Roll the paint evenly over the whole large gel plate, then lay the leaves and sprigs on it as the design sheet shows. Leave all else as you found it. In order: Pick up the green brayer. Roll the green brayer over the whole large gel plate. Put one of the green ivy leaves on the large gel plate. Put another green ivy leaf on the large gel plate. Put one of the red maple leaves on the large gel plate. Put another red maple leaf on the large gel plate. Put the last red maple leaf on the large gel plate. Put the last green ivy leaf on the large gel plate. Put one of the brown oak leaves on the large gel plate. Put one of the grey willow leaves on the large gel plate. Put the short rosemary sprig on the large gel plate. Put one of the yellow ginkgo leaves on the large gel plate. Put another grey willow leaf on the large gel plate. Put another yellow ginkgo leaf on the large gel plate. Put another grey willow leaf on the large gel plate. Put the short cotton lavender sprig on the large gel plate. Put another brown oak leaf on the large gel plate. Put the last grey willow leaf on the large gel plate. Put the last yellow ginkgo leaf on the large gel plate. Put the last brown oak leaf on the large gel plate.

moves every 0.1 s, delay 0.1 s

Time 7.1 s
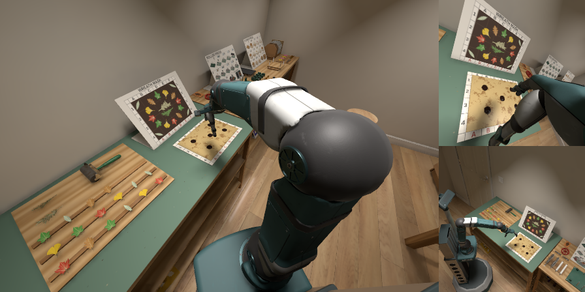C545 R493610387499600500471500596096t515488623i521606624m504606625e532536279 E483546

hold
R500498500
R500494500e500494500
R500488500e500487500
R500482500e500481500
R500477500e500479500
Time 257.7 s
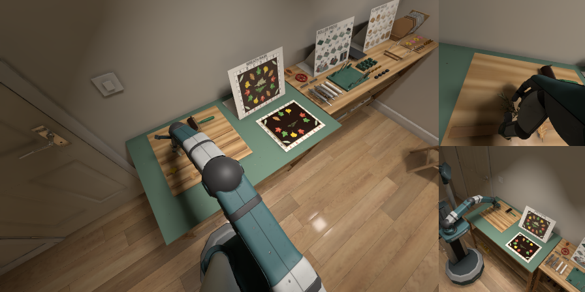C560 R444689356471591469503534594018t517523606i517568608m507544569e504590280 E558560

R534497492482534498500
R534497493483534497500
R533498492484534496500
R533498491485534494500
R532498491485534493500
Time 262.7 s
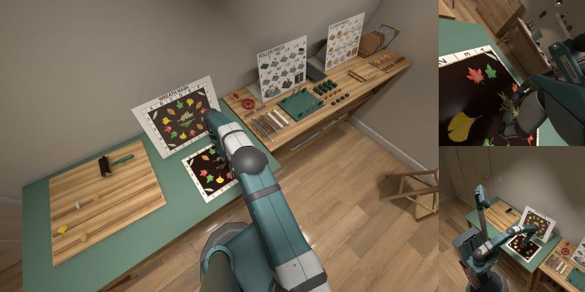C560 R504689339485598490554500416018t517523607i517567608m507544568e520599290 E558560

hold
hold
R499503502502496504500
R498506504504493507500
R498509504503493507500
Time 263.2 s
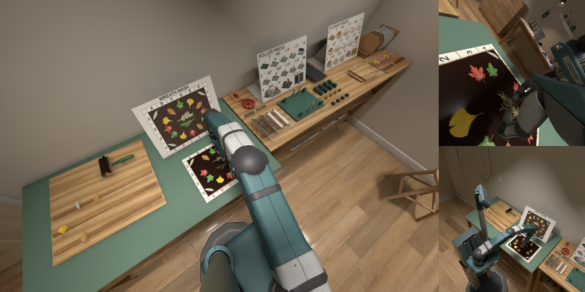C560 R504690340482598492557503418018t517523607i517567608m507544568e521598290 E558560

R499512503502496504500
R498511500
R498507499i500497499
R498503499t500501500i500499500
Rt500499500i500501500
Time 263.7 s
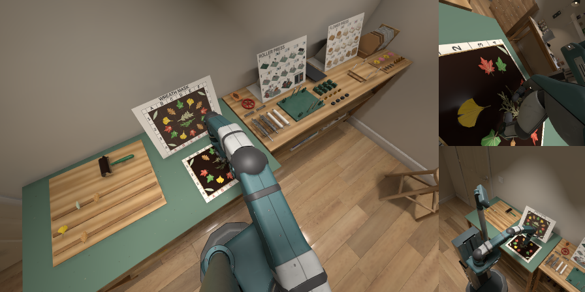C560 R503695341478597493561508421018t517523607i517567608m507544568e521599291 E558560

R500500499t500496501i500503500
Rt498494501i500506500
Rt499497500i499507500m500500503
Rt500499499m500500504
Rm500500505
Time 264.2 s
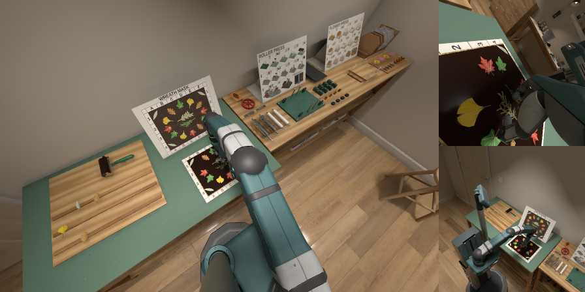C560 R503695341478597493561508421026t516518607i517574608m507543569e521599291 E558560

Ri500501499
R500500500
Rm500500501
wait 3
R502490500501497503500t500501500
R506482501502493507500i500499500
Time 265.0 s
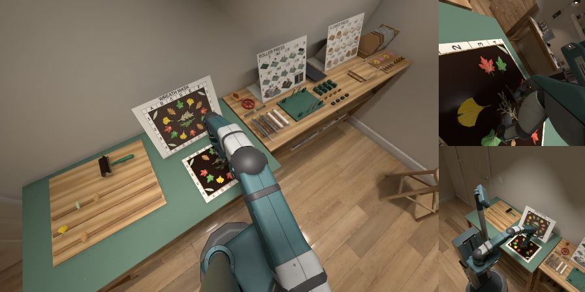C560 R503695341478597493561508421026t516518606i516575607m507543574e521599291 E558560

R512481504505486513500
R518487506508479518500
R520493506510474520500
R519497506510473518500
R514500505509477513500
